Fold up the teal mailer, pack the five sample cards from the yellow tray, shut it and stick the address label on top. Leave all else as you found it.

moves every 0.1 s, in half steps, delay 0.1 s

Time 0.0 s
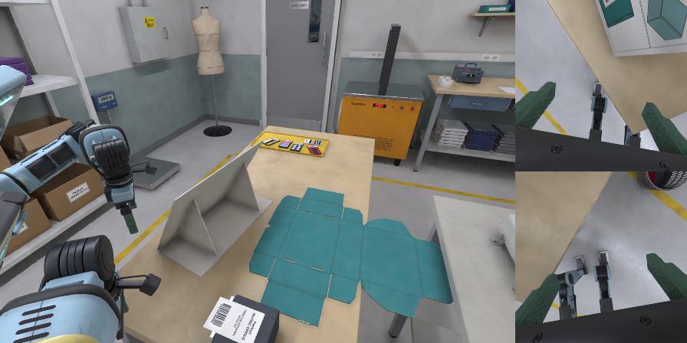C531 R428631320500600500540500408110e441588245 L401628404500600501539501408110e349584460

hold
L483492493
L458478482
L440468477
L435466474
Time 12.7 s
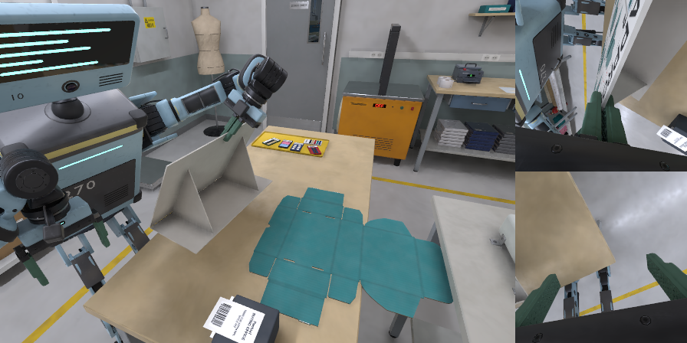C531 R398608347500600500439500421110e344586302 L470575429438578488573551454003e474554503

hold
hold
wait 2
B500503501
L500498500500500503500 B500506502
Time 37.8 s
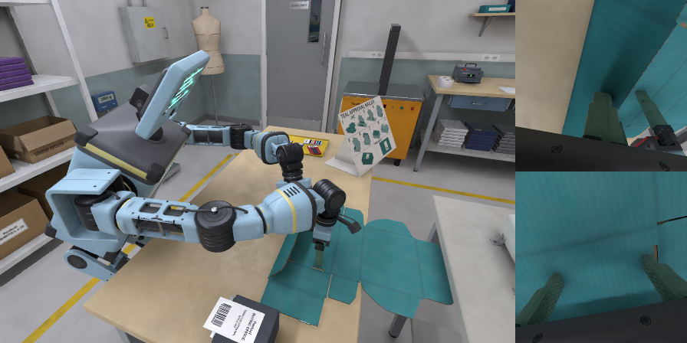C531 R542660397501600500462500407100e469609373 L529649426515591462592473472000e477609509

L441482525563510523500
L421478530557508521500
L423480530535502510516
L455472528509500488500
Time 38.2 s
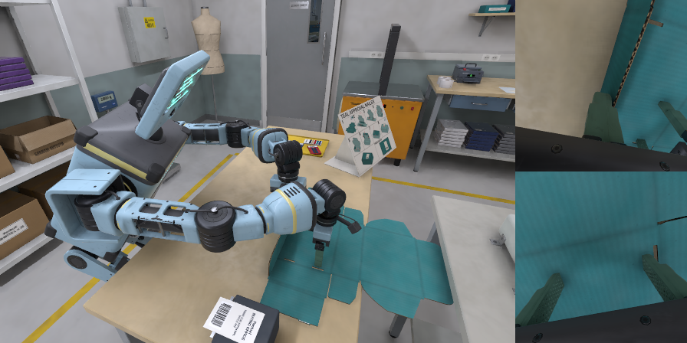C531 R542660397501600500462500407100e469609373 L517646430503600492593494463000e475601499

L489464519492500468534
L511472511484498453500
L518488507479498449500
L512496505486500467500
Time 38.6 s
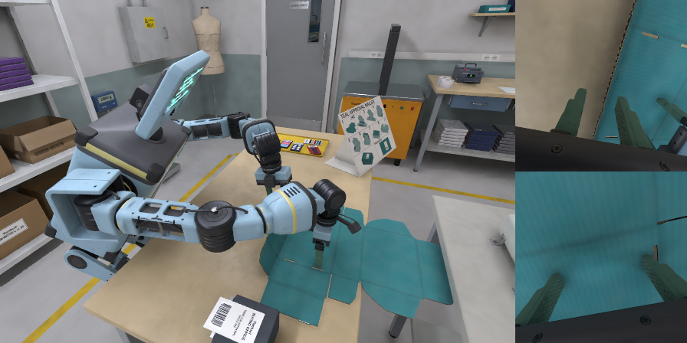C531 R542660397501600500462500407100e469609373 L513639434524597491590474464040e477596512

L506500502
hold
hold
hold
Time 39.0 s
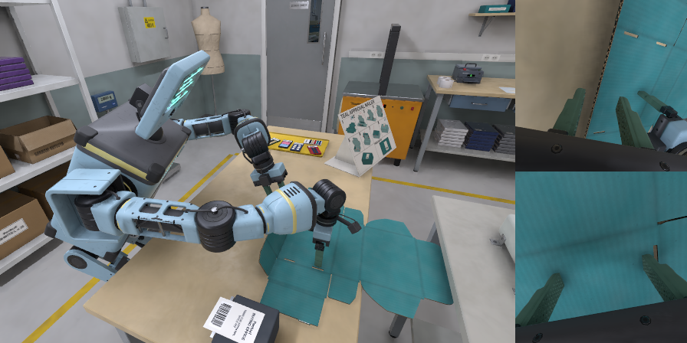C531 R542660397501600500462500407100e469609373 L514638435539591485585459466040e477596518

hold
L506504498
L506506498
hold
hold
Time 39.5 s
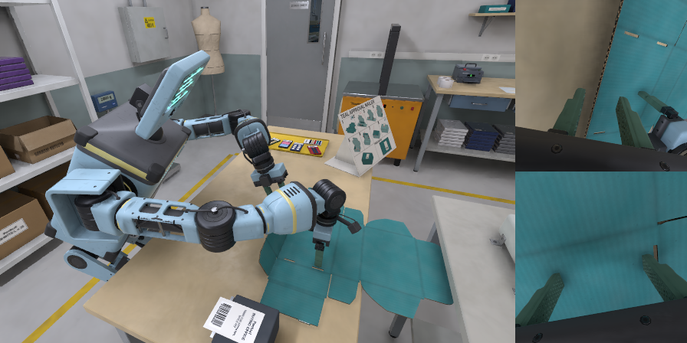C531 R542660397501600500462500407100e469609373 L514639435538591485585459466040e477596518

hold
L514524497498502496494
L524546497496502492486
L528556495496502494500e502524506
L526550493498500496474
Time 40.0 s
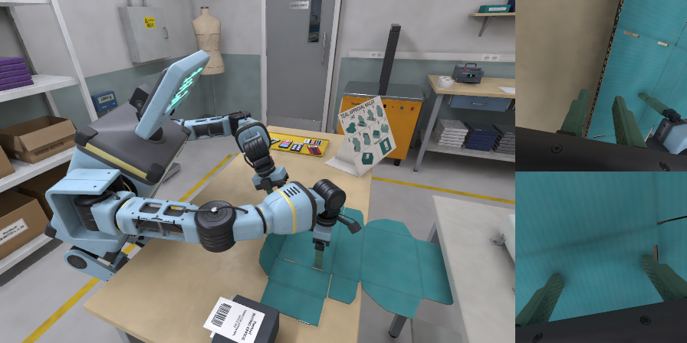C531 R542660397501600500462500407100e469609373 L516643435541590483583456466026e477599519

L516532493
L508514498
hold
hold
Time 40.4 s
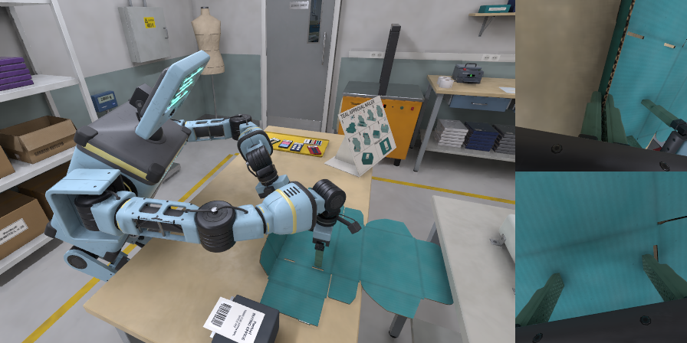C531 R542660397501600500462500407100e469609373 L519650434542589483582454466003e477602518

hold
R500500500 L508502498
R502466502500500502500 L506502500
R499460512 L500500510
R491478524 L489496525
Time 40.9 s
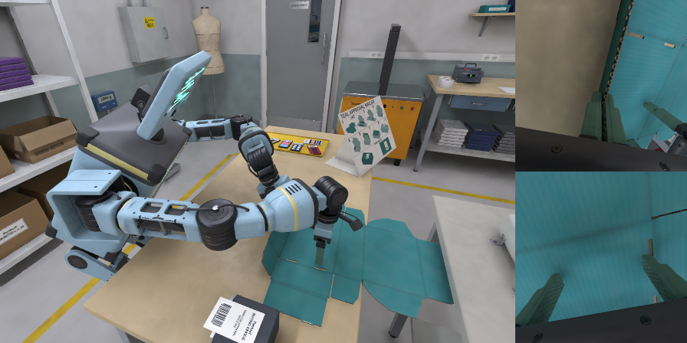C531 R542656397500600500462499407100e469607373 L519650434543589483582454466003e477601518

R488496533502498500500 L486496535500498502500
R486500541 L482500539
R482502547500498500500 L480502545
R479500553 L478500549500496500500
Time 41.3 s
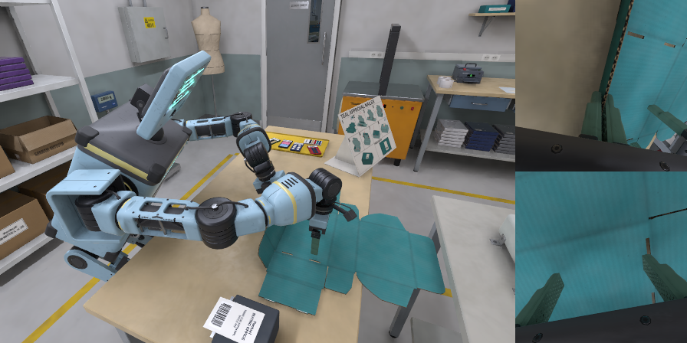C531 R539654405500600500463500407100e469606373 L516649441542589483582454467002e477601525

R477500557500496500500 L477500553
R477500559 L475500557
R477502563 L473502561500498502500
R477502565500496500500 L473502563500496502500
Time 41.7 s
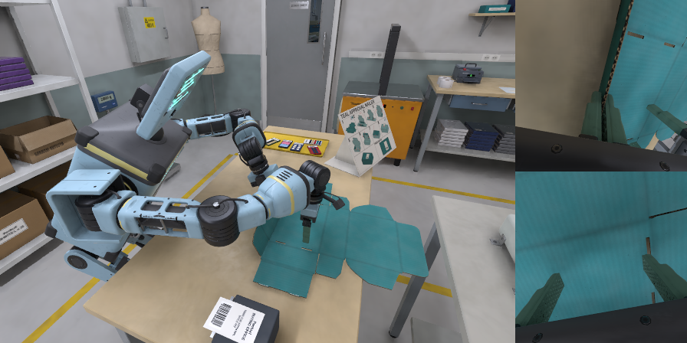C531 R535654418500600500465500406100e470606376 L511649453543589484583454468002e475601537

R475500565 L473500563500496500500
R473500565 L473500561500496500500
R475500565502498502500 L471500562e473494561
R475502565502496502500 L473502563500496502500
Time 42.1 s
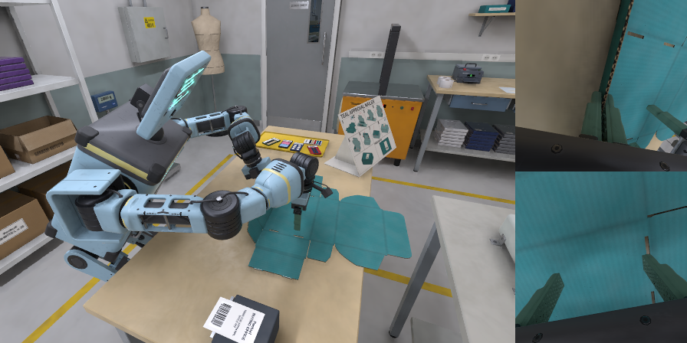C531 R529654432500600500467500406100e471607381 L505649467543589485584454470002e471602551

R477502563500496500500 L473502561
R477500561 L475500557500496500500
R479500557500498500500 L477500555
R481500553 L477500551
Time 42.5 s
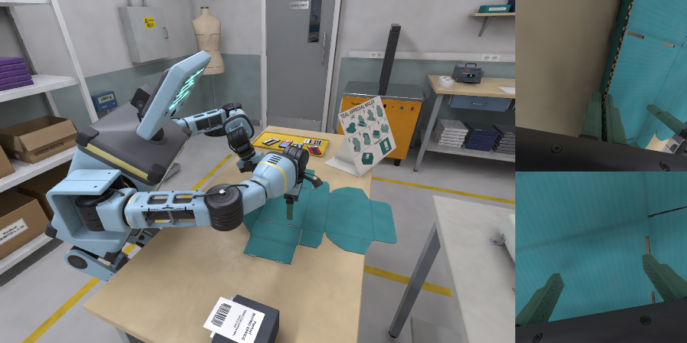C531 R524654446500600500469500405100e471607389 L499649480544589486584454472002e464601563

R482500549500498500500 L478502547500496502500
R484500543500496500500 L482502541
R486500537 L486504535
R490500531 L489506529500498500510
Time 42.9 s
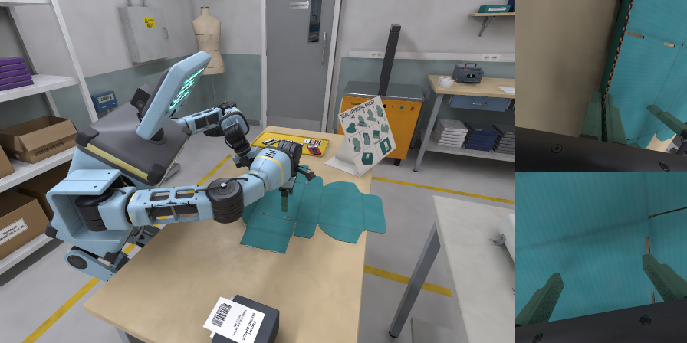C531 R521654456500600500471500404100e471607396 L495649490543589486585455473002e457602573

R495500516 L493504516
hold
hold
L500500498500500500513
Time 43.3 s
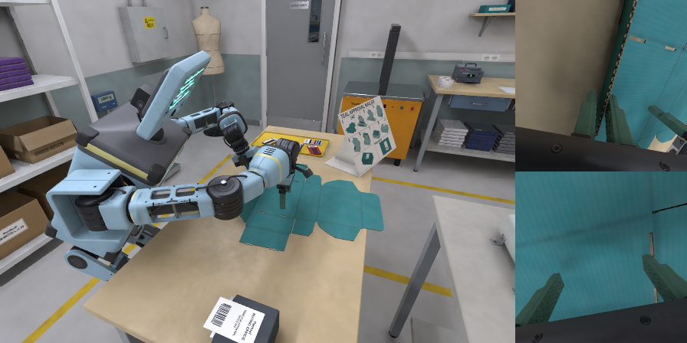C531 R520654459500600500471500404100e471607399 L494650493543589487585455474012e454603576

hold
hold
hold
L498496500
L484466505e492476504
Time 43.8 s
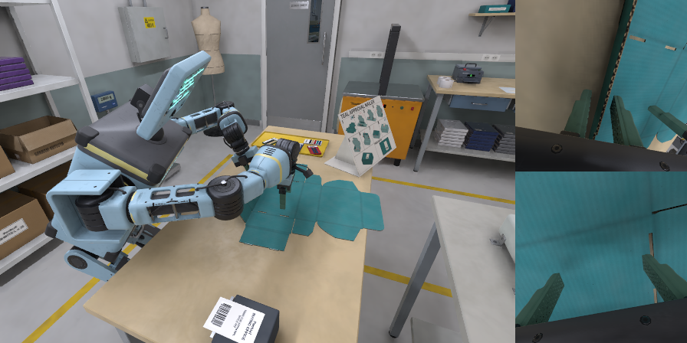C531 R520654459500600500471500404100e471607399 L494650493543589487585455474025e454603576

L470440509e486464509
L476454507e488474507
hold
hold
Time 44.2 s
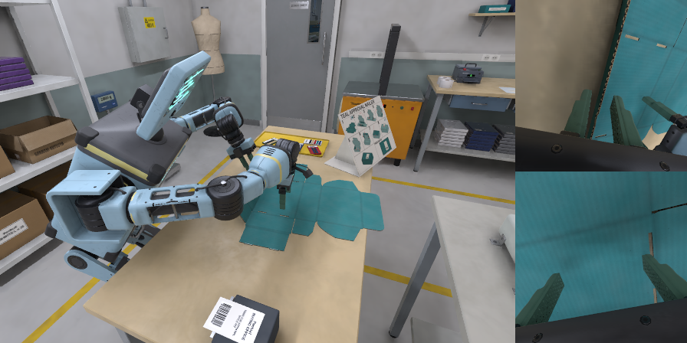C531 R520654459500600500471500404100e471607399 L489641494544589486585454474025e452598578

hold
hold
hold
L498498502
L496496502
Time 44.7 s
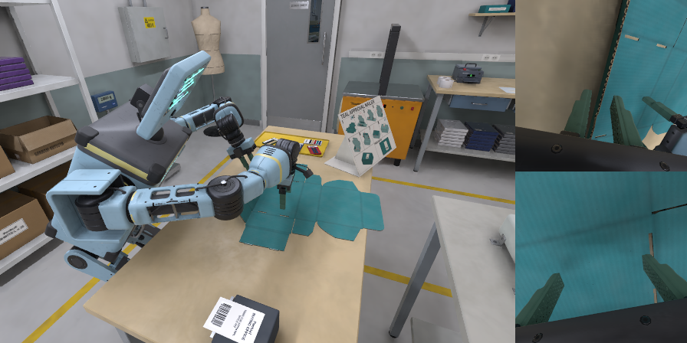C531 R520654459500600500471500404100e471607399 L489641494543589486585455474025e452598578

hold
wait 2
R500498500 L500498500
R500488500e498484500 L500488500e504512498
R500474500e496470502 L500474500e506516496
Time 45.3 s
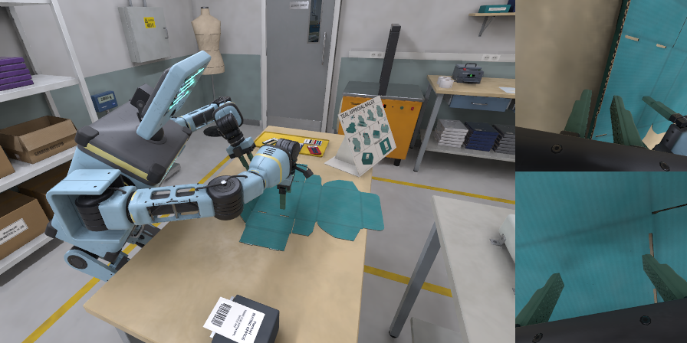C531 R520654459500600500471500404100e471607399 L489641494543589486585454474025e451598578

R500460500e494462504 L500462500e506510494
R500452500e492458504 L500454500500500498500e503500490
R500452500e492456504 L500454500e502490492
R500462500500500500500e494462504 L502460500e500482492
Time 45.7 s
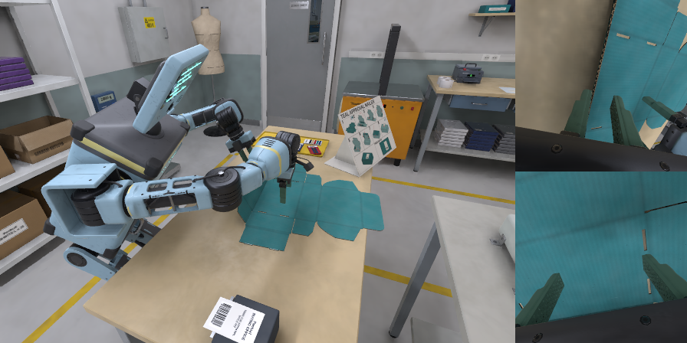C531 R520646459500600500471500404100e470599400 L489632494544589486585454474025e453599577

R500466500e494464504 L502464500e500480494
R500464502e492464504 L500466500e500482494
R500464500e494462504 L500464500e500480494
R500468500500500498500e494466504 L500466500e500480494
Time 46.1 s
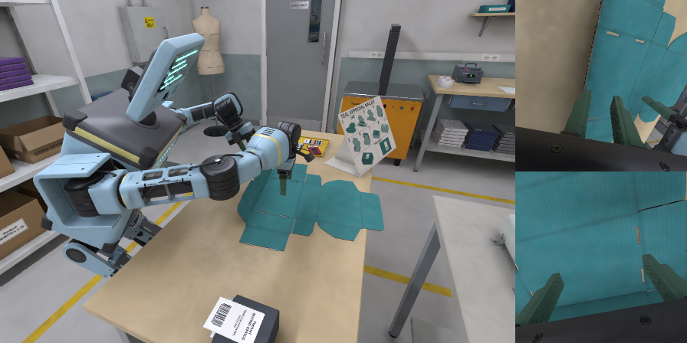C531 R520637459500600500471500404100e469590401 L489624494544589486585454474025e453595576

R500464500e492462504 L500464500e500478494
R500460500e492458508 L500460500e498476494
R500458500e490456508 L500458502e498476494
R500466500500500502500e491458510 L500464500e498478492
